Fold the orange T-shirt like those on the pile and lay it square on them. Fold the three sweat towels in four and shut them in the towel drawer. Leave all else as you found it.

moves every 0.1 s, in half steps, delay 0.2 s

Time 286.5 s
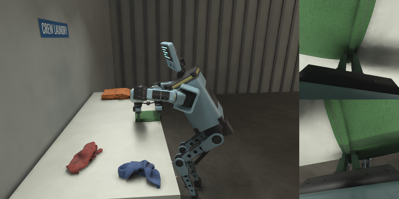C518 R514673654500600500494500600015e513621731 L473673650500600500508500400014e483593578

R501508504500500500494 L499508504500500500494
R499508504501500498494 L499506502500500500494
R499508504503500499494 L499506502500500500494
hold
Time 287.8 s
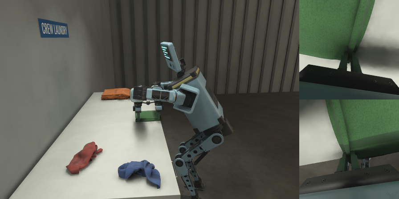C518 R514672656500600499494501600012e513620734 L472671652500600499508499400011e482592580

R498472518496500499500 L498472518496502499500
R498474518494500498500 L497472520494502500500
R499474521494500500500 L499474521494500500500
R499474523494500500500 L499476523494500500500
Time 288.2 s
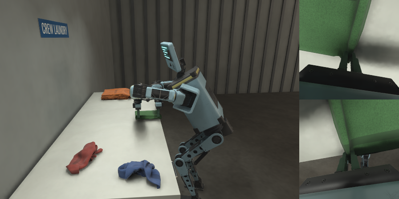C518 R514665659501600496494504600012e514618739 L472665656501600496507496400010e482589585

R499476523494500498500 L499476523492500499500e499480535
R498478525494500498500 L498478525492500499500e499480540
R498480525492500499500 L497480527492500499500
R499484527492500499500 L499482527492500499500
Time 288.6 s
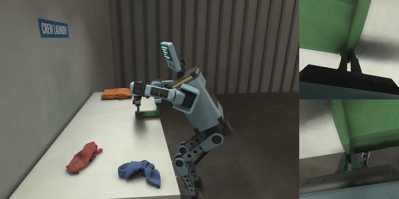C518 R513660664501600491494509599012e515617746 L472660661501600491508491401010e481586593

R499484529490500499500 L499484527491500501500
R499486529490500499500 L499486529489500501500
R499488529490500499500 L498488531490500499500
R499490529490502499500 L499490529490500499500
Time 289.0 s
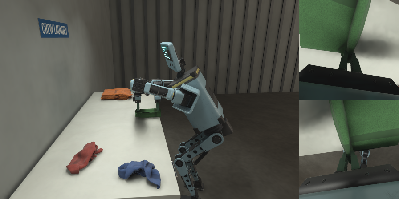C518 R513656671501599484494516598012e518618756 L472656667501599484508484402011e481584602

R497492528490500499500 L497494528489500501500
R498498531487500500500 L498500531487500500500
R498506531485500499500 L499506529485500499500e507502559
R497514527485500499500 L499514527485500499500
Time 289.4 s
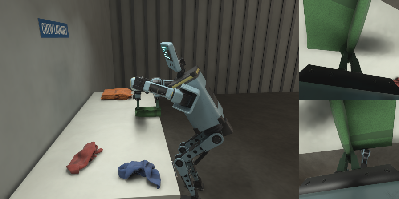C518 R513654677502597476494524597012e523621765 L471654673502597476508476403011e481584614

R499518523487500500500 L498518525487500500500
R499520523487500500500 L497522522487500500500
R499520523488500498500 L499522523487500500500
R499520523488500498500 L500522523487500500500
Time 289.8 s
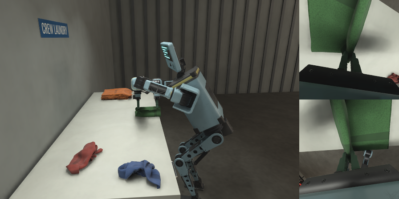C518 R512657683502594466494534594012e531627775 L471657679503594466508466406011e483587626

R499520523487500500500e536518536 L499520523487502500500
R499522523487500500500 L499522523487502500500
R499522523488500498500 L499522523487500500500
R497522520488500498500 L499522523487500500500
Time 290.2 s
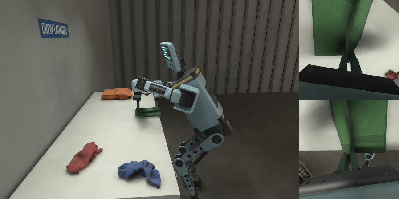C518 R512662688503590457494543590012e539632782 L470662684503590457507457410011e485593637

R497522520487500500500 L497522520489500501500
R499518516489500501500 L499518516492500499500
R499512510494500500500 L501512511494500500500
R499506504 L501508504
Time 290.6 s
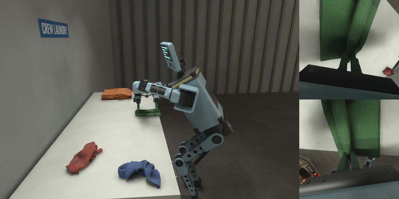C518 R512667693504586449495551586012e546636787 L470666689503586449507449414011e489599646

R499502502
hold
hold
R500496500500500500523 L499498502501500498523
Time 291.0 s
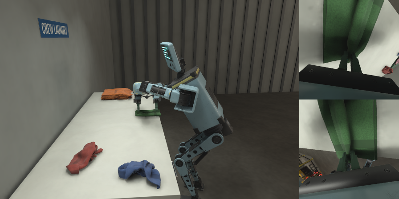C518 R511668694504585447495553585012e547637788 L470668690503585447507447415011e490600648

R500494500 L499496502503500499500
R500496500508500501500 L500498500508500501500e493486485
R500500500516500501500 L498500499515500501500e486480472
R501502504521500501500 L499500504518500502500
R500502513521500501500 L498502512523500501500
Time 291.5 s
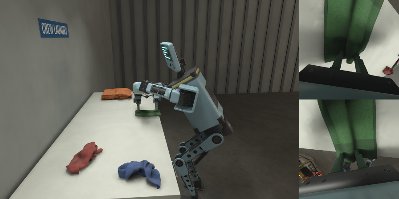C518 R512667694503587451495549587035e545635787 L470667690503587451507451413034e488598645

R499504523525500502500 L499504521525500500500
R497506528527500503500 L499506529527500501500
R497508535527500501500 L499506535527500503500
R497508539527500501500 L497506539527500503500e494500487
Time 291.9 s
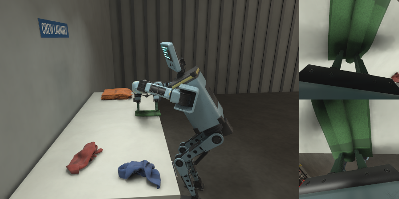C518 R511668698502594467494533594035e540630784 L470668694503594467507467406034e485596639

R498506544525500502500 L498506544527500501500e496500494
R498504544523500501500 L498506544525500500500
R495504545521500501500 L497506546521500501500
R495500545518500502500 L497502546518500502500
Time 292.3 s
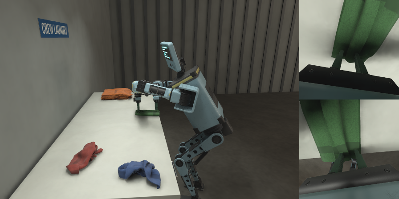C518 R511669706501599486494514599035e539626784 L469669702501599486507486401034e484597637

R497490539515500501500 L497492539515500501500
R498476531510500501500 L497478533511500499500
R498456518506500500500 L498458518506500500500
R499438502503500499506 L499438502504500501506e503464492
